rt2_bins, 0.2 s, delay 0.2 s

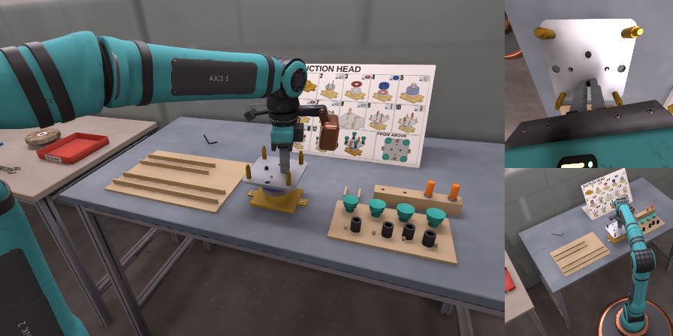R 624 -113 925, 1 1 -100, 91 41 1, 9. Camera 60 -453 1315, 68 53 -51, 58 -81 -8

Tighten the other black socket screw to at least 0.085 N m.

0 128 128 128 128 127 43 255
